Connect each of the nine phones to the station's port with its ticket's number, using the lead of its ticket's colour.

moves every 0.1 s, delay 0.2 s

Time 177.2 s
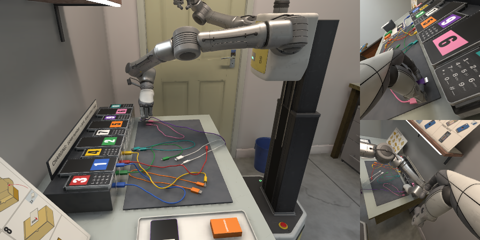C525 R506493571513598488429500430012t516531622i518571624m507547580r489544571e538498657 L456615501493600496482503598002t518462621i520436623m507452568r489453560e508525475

Lt503477490
Lt503477490i502521489
Lt503478490
L501499499500499500500t503478490
hold
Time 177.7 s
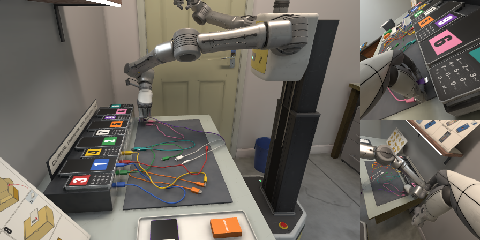C525 R506493571513598488429500430012t516531622i518571624m507547580r489544571e538498657 L455616501493600496482502598002t518462622i521436623m507452568r489453560e508526477

hold
hold
L499499498
L497499498
L497499498
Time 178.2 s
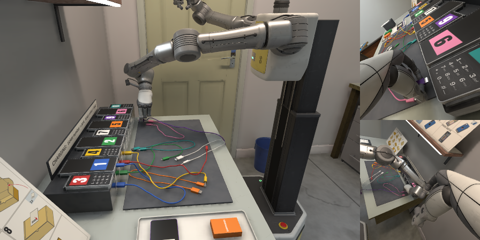C525 R506493571513598488429500430012t516531622i518571624m507547580r489544571e538498657 L455616502493600496481502598002t518462622i521436623m507452568r489453560e509526477

L497499498
L497499498500500500500
L497499498
L497500499
L497500499
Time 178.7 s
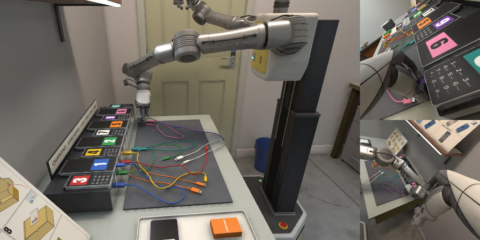C525 R506493571513598488429500430012t516531622i518571624m507547580r489544571e538498657 L452616501493600496481502598002t518462622i521436623m507452568r489453560e509527479

L498499499
L498498498
L498499498
L499499499
L499499499
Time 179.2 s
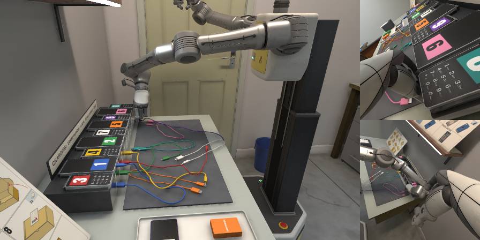C525 R506493571513598488429500430012t516531622i518571624m507547580r489544571e538498657 L450616501493600496481502598002t518462622i521436623m507452568r489453560e509528480

L498499499
L497499498
L496499498
L495499498
L502500499
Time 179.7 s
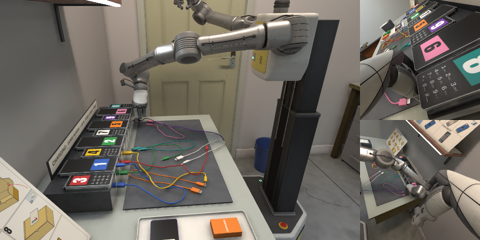C525 R506493571513598488429500430012t516531622i518571624m507547580r489544571e538498657 L449616501494600496481502598002t518462622i521436623m507452568r489453560e509529482

hold
L502500499
hold
Lt505478490i502521488
hold
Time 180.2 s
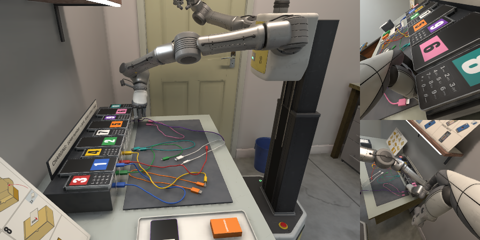C525 R506493571513598488429500430012t516531622i518571624m507547580r489544571e538498657 L449617501493600496481502598002t518462621i521436623m507452568r489453560e509529482

hold
L500499499
L498499498
L496499498t506477490i504520489
L495499498
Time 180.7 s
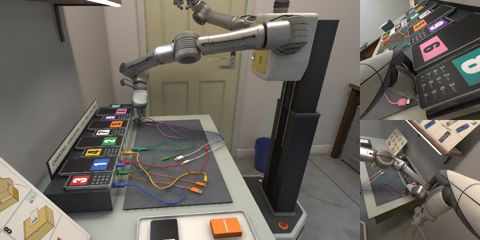C525 R506493571513598488429500430012t516531622i518571624m507547580r489544571e538498657 L449617501493600496481502598002t518462622i519436623m507452568r489453560e509529482

L494500498
L493500497
Lt502478490i504522487
Lt502478490
Lt502478490
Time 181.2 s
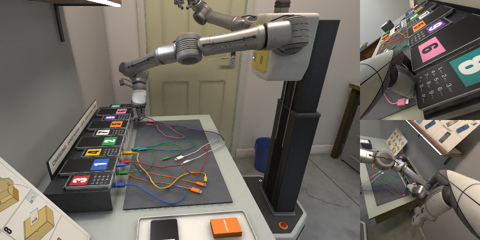C525 R507492571512598488429500430012t516531622i518571624m507547580r489544571e538498657 L447616501493600496481502598002t518462622i519436623m507452568r489453560e510531484

Lt502478490i503522487
Lt502481492i502519489
L498500498t501492497i501508496
L499500498t500501500i501500500
L501500498
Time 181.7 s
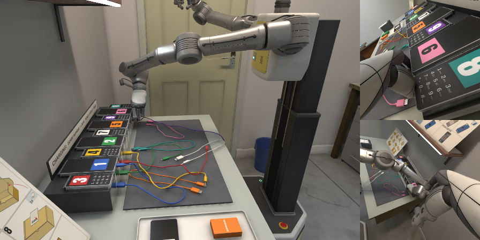C525 R507493571512598488429500430012t516531622i518571624m507547580r489544571e538498657 L447616501492600496481502598002t518462622i519436623m507452568r489453560e510530484

L502500498t500501500i501500500
L502500499i501500500
L502500499t500502500i500498500
Lt499505500i499495500m500501502r500501502
Lt499506500i498494500m500501506r500503506
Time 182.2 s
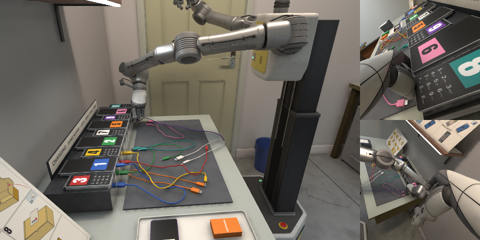C525 R506493571513598488429500430012t516531622i518571624m507547580r489544571e538498657 L447616501492600496481502598005t517464622i521434624m507452568r489453560e509529482

Lt499506500i498497500m500502508r500503507
L504493499t499505500m500501508r500502507
L509482500m500500506r500501505
L518470501500501499500t500501500
L530461502500502498500t500498500m500499502r500500502
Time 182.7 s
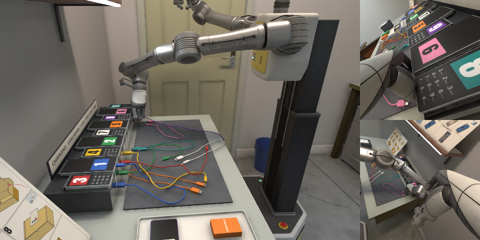C525 R506493571513598488429500430012t516531622i518571624m507547580r489544571e538498657 L448615501493600497481502598013t516471622i518429624m507454576r489456567e509529481

L537457504500506497500
L538459507501511496500
L533480508501514495500t500499500
L526514508501515495500i499500500
L518535506501513495500
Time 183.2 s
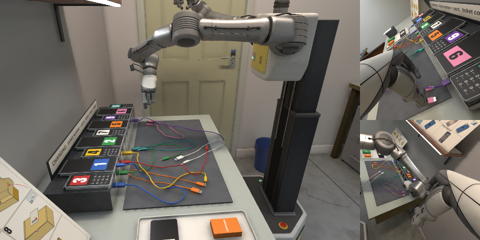C525 R506493571513598488429500430012t516531622i518571624m507547580r489544571e538498657 L462597503495600498491502600013t516470622i518429624m507453580r489457571e508509468

L512533503501509496500
L508520501500505498500
hold
L503500499500501500500
hold
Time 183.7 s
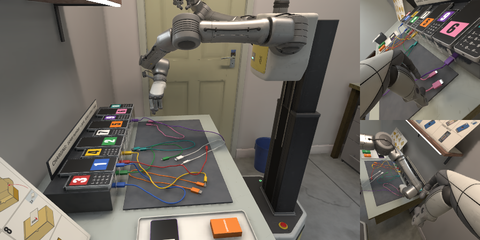C525 R506493571513598488429500430012t516531622i518571624m507547580r489544571e538498657 L471608506501600499510501599013t516470622i518429624m507453580r489457571e508514468

hold
L495507500499500503500t500497500i500503500
L491515501498500506500t500496499i501505498
L491520501497499506500t500499500i500501500
L492522500498499506500t500499500i500502500
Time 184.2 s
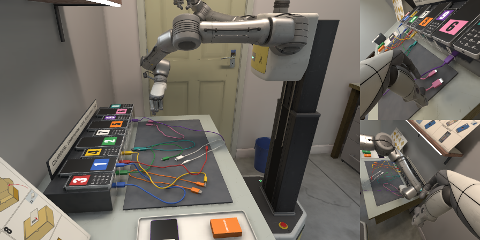C525 R506493571513598488429500430012t516531622i518571624m507547580r489544571e538498657 L471610506500600498511502599012t516469622i518429624m507453580r489457571e508515469

L495519499t500493499i501507498m500500498r500500498
L498513498t500499500i500501499m500500501r500500501
L501507498t500501501i500498501m500500501r500500501
Lt499504501i499495502
hold
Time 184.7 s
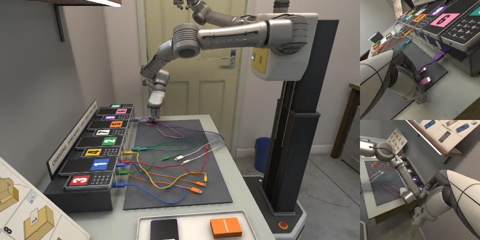C525 R506493571513598488429500430012t516531622i518571624m507547580r489544571e538498657 L466620507493600495510505599003t517464621i519435622m507453579r489457570e508522474

Li499497501
hold
hold
Lt500497500i500503500
L501500499t501495500i501505500
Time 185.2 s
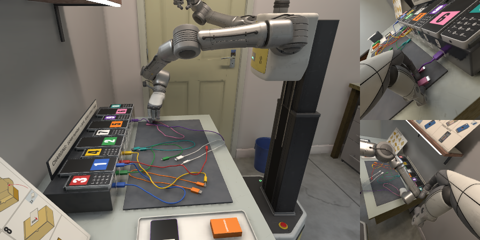C525 R506493571513598488429500430012t516531622i518571624m507547580r489544571e538498657 L466620507492600495510505599009t517467622i518431624m507453580r489457572e508523474

L501500499500500500500i501505500
Lt501495500i501506500
Lt500499500i500502499
Lt501491497i502510495m500500499r500500498
Lt502482493i504519490m500500496r500500497
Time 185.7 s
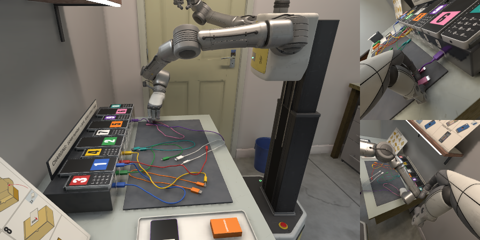C525 R506493571513598488429500430012t516531622i518571624m507547580r489544571e538498657 L466620506492600495510506599004t517463622i519434625m507453580r489457572e508523474

Lt503475489i505524486r500500497
Lt502476489m500500497r500500497
Lt502477490m500500497r500500497
L501501499t503476489m500500497r500500497
Lt503476489m500500497r500500497
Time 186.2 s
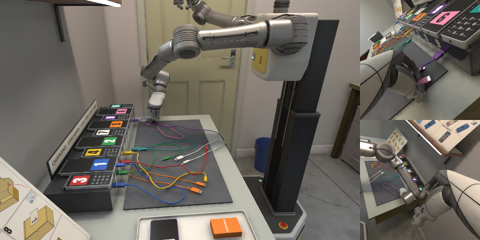C525 R506493571513598488429500430012t516531622i518571624m507547580r489544571e538498657 L466620507492600495510506599001t518462622i519436623m507453576r489457568e508523474

L501499499t503476489m500500497r500499497
L501495499t503476489m500500497r500499497
L501490499t503476489m500500497r500499497
L501485499t503476489m500499497r500499498
L501485499t503476489
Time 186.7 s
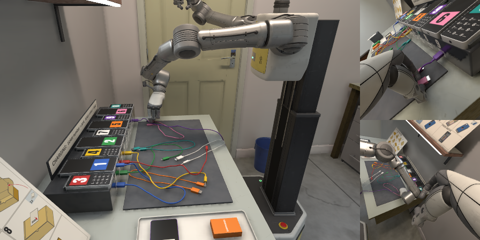C525 R506493571513598488429500430012t516531622i518571624m507547580r489544571e538498657 L466620507493600495510506599002t518462622i519436623m507453571r489456563e508522474

Lt503476489m500499498r500498499
L501497499t503476489m500499499
Lt503476489
Lt503476489
Lt503476489
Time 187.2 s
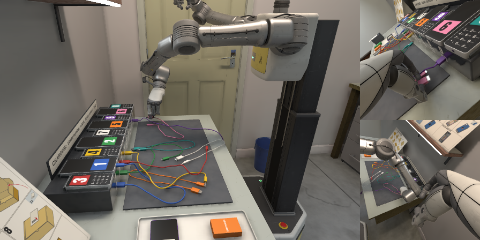C525 R506493571513598488429500430012t516531622i518571624m507547580r489544571e538498657 L466615507492600495510506599002t518462622i519436623m507452568r489453560e508519473

Lt503476489
Lt503476489
L502496499t503476489
L504485500500499500500t503476489
L508473502501498500500t503476489
L517462506501496501500t503476489
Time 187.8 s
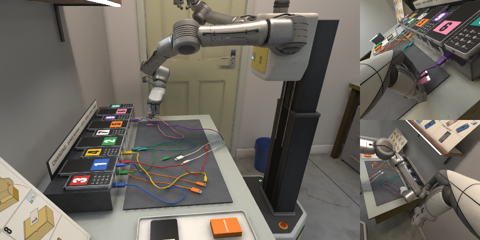C525 R506493571513598488429500430012t516531622i518571624m507547580r489544571e538498657 L467614507493600495510506599003t518462622i519436623m507451568r489453560e508519473

L526454508502494501500t503476489
L531449510502492500500t503476489
L532446510502492500500t503476489
L532445509502493501500t503476489e507457499
L531444506502494503500t503476489e511448500
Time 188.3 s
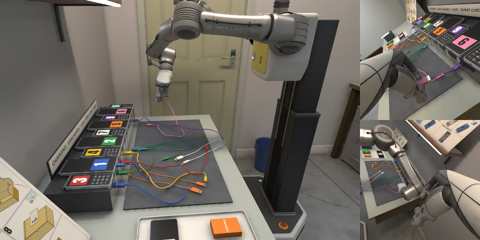C525 R506493571513598488429500430012t516531622i518571624m507547580r489544571e538498657 L478591511491600497500503600003t518462622i519436623m507451568r489453560e508505469

L529442502501496504500t503476489e515444501
L528441498500497505500t503476489e518448497
L526441496499498506500t503476489e523446498
L525440494499500506500t503476489e526447497
L525439494499500507500t503476489e528451494
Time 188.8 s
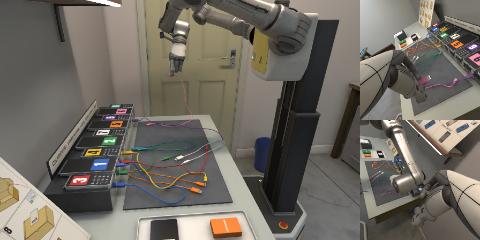C525 R506493571513598488429500430012t516531622i518571624m507547580r489544571e538498657 L492561513482598499492500600003t518462622i519436623m507451568r489453560e515477467

L525440494499500507500t503476489e534450496
L525441494499500507500t503476489e538451496
L525440494499499507500t503476489e543451497
L525440494500499507500t503476489e541459493
L522446492500500506500t503476489e531474486
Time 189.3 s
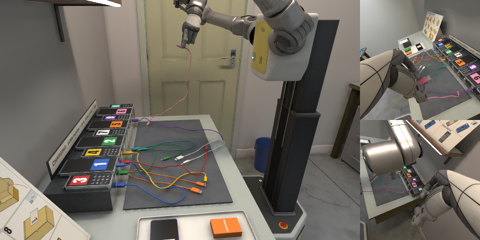C525 R506493571513598488429500430012t516531622i518571624m507547580r489544571e538498657 L504530510469595498493500600003t518462622i519436623m507451568r489453560e533449464

L510470481499500504500t503476489
L495499472t503476489
L482527470500499497500t503476489
L476545473501499494500t503476489
L475551475501500494500t503476489
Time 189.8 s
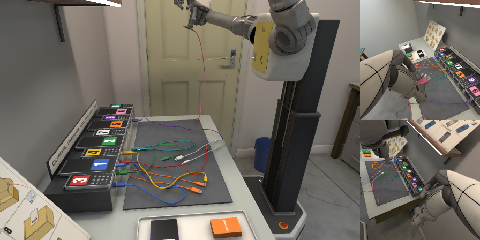C525 R507493571513598488429500430012t516531622i518571624m507547580r489544571e538498657 L509515502462592497492500600003t518462622i519436623m507451568r489453560e546438455

L476551475500500495500t503476489e476529489
L477551475500500495500t503476489e477529490
L477551475501500495500t503476489e477532490
L476552474501500495500t503476489e478534489
L475552474501500495500t503476489e479536491
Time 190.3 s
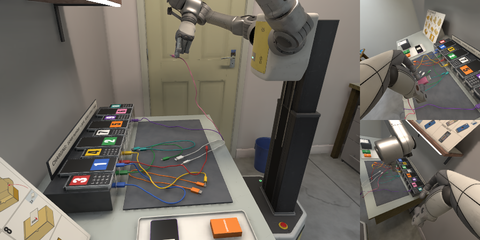C525 R506493571513598488429500430012t516531622i518571624m507547580r489544571e538498657 L495542489473596498492500600003t518462622i519436623m507451568r489453560e534452448

L475552474501500495500t503476489e480537491
L475552475501500495500t503476489e482537493
L475552475501500495500t503476489e483538495
L475551475501500495500t503476489
L475551475501500495500t503476489
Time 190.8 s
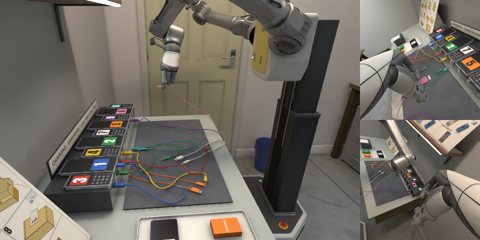C525 R506493571513598488429500430012t516531622i518571624m507547580r489544571e538498657 L482571475484599499491499600003t518462622i519436623m507451568r489453560e524471442

L475552475501500495500t503476489
L475552475501500496500t503476489
L476551477501500496500t503476489
L479548484t503476489
L483542490500500499500t503476489
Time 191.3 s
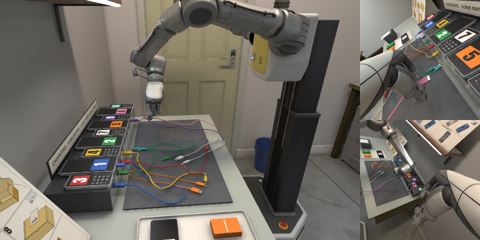C525 R506493571513598488429500430012t516531622i518571624m507547580r489544571e538498657 L469599462494600500490499600003t518462622i519436623m507451568r489453560e516492440

L484530495t503476489
L486516498t503476489
L492506500t503476489
Lt503476489
Lt503476489
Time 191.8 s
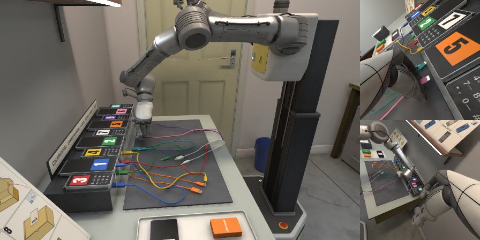C525 R506493571513598488429500430012t516531622i518571624m507547580r489544571e538498657 L460616458497600500490499600003t518462622i519436623m507451568r489453560e512510444

Lt503476489
Lt503476489
Lt503476489
L499499500500501501500t503476489
L497499499t503476489
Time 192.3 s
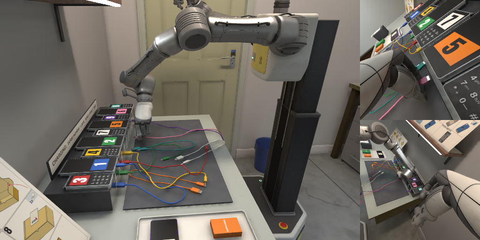C525 R506493571513598488429500430012t516531622i518571624m507547580r489544571e538498657 L460616458497600501490499600003t518462622i519436623m507451568r489453560e512510444

L497499499500501502500t503476489
L497499498t503476489
L497499498500501502500t503476489
L497499499t503476489
L497499499500501502500t503476489
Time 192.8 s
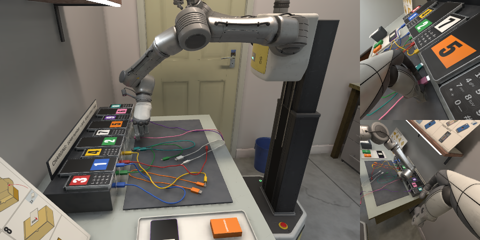C525 R506493571513598488429500430012t516531622i518571624m507547580r489544571e538498657 L458616458494600501492499600003t518462622i519436623m507451568r489453560e512510444

L496499499t503476489
L497499498t503476489
L497499499500500501500t503476489
L498500499t503476489
L498500499t503476489
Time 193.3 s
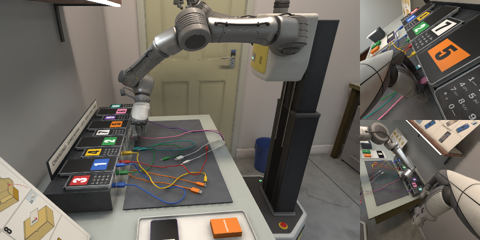C525 R506493571513598488429500430012t516531622i518571624m507547580r489544571e538498657 L456616458492600501493499600003t518462622i519436623m507451568r489453560e512511444

L498499499t503476489
L498498499t503476489
L497499499t503476489
L496499499t503476489
L495499499t503476489
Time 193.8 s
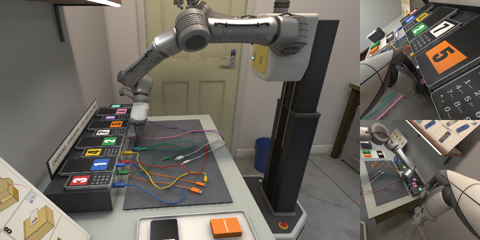C525 R506493571513598488429500430012t516531622i518571624m507547580r489544571e538498657 L454616457492600501493499600003t518462622i519436623m507451568r489453560e512511445

L501500499t503476489
L502500500t503476489
Lt503476489
Lt503476489
Lt503476489
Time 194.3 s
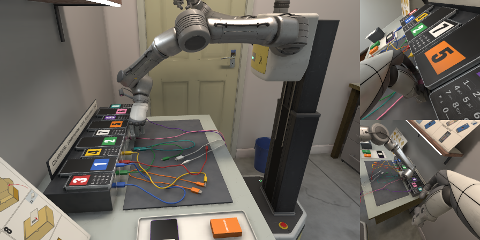C525 R506493571513598488429500430012t516531622i518571624m507547580r489544571e538498657 L454617457492600501493499600003t518462622i519436623m507451568r489453560e512512445

Lt503476489
Lt503476489
L499499500t503476489
L498499500t503476489
L496499499t503476489
L494499499t503476489
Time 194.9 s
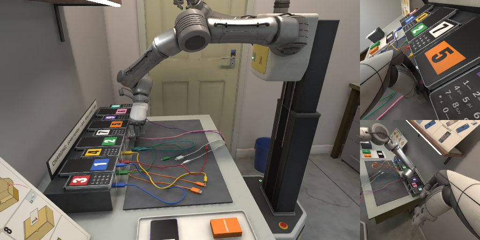C525 R506493571513598488429500430012t516531622i518571624m507547580r489544571e538498657 L454616457492600501493499600003t518462622i519436623m507451568r489453560e512512445

L493499499t503476489
L492499499t503476489
Lt503476489
Lt503476489
L496499499t503476489
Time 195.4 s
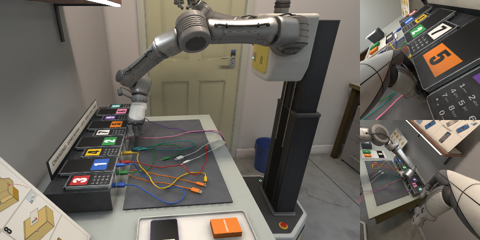C525 R507493571512598488429500430012t516531622i518571624m507547580r489544571e538498657 L452616457492600501493499600003t518462622i519436623m507451568r489453560e511513446

Lt503476489
Lt503476489
L497499499t502485494i503514493
L500499499t500497499i500503499
L501499499t500501500i500499500
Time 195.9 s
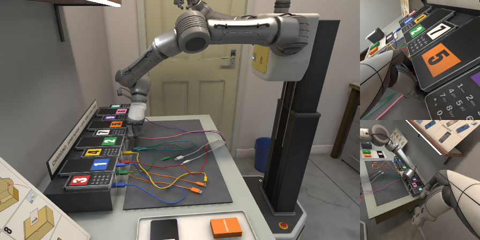C525 R507493571512598488429500430012t516531622i518571624m507547580r489544571e538498657 L452616457492600500493499600003t518462622i519436623m507451568r489453560e511513446

L501500500
Lt500501500i500499500
hold
Lt499504500i499497500
Lt499505500i499495500m500501505r500502504
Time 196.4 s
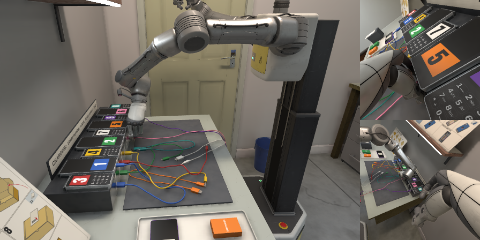C525 R506493571513598488429500430012t516531622i518571624m507547580r489544571e538498657 L452617457491600501493499600006t517464622i518434623m507451568r489453560e511512446

Li499495500m500501506r500503507
L502499500i500498500m500500506r500503507
Lm500500506r500501506
Lm500500506r500500504
Lm500501505
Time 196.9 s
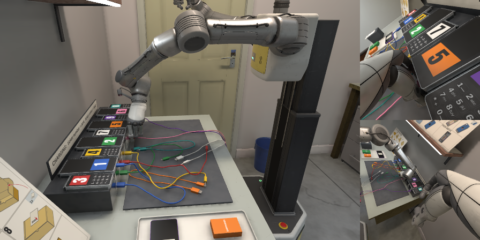C525 R506493571513598488429500430012t516531622i518571624m507547580r489544571e538498657 L452616458492600501493499600013t516469622i518429623m507452573r489456567e511512446

Lm500500502
L502498499m500500501r500500501
L505489499
L509478500
L517466499500498499500
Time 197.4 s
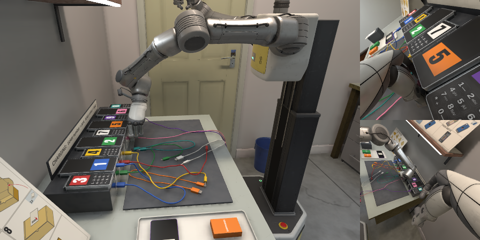C525 R506493571513598488429500430012t516531622i518571624m507547580r489544571e538498657 L453616457492600501493499600013t516470622i518429623m507453580r489456571e511512446

L524458496500496498500
L523457485501489497500
L516464474501483495500
L509493472501482494500
L505524476500484495500
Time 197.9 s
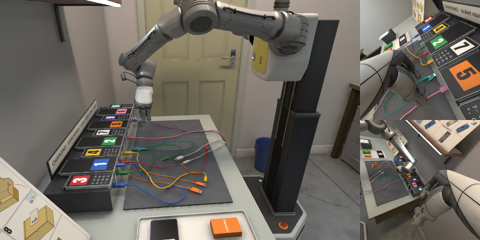C525 R506493571513598488429500430012t516531622i518571624m507547580r489544571e538498657 L462597454494600500482498598013t516470622i518429623m507453580r489456571e516498438

L503536485500489497500
L502529494
L503516498500499500500
hold
hold
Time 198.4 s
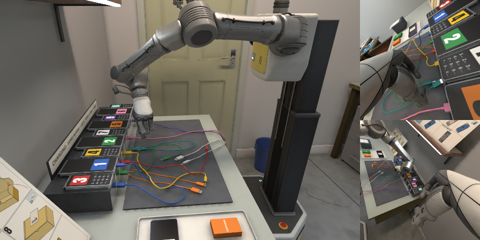C525 R506493571513598488429501430012t516531622i518571624m507547580r489544571e538498657 L464608445500600501463500593013t516470622i518429623m507453580r489456571e516506435

hold
hold
hold
hold
L500499500
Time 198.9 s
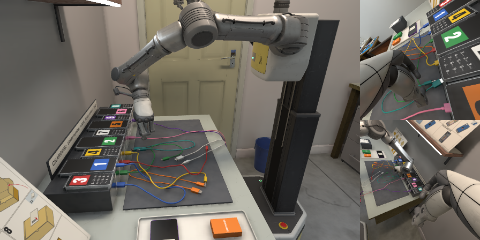C525 R506493571513598488429500430012t516531622i518571624m507547580r489544571e538498657 L464608445500600500463500593013t516470622i518429623m507453580r489456571e515507435

hold
hold
hold
L504507495498508500500t501497500i500502500
L507515490497517501500t500497499i500502499
L508521489496518502500t501490497i501509497m500500498r500500498
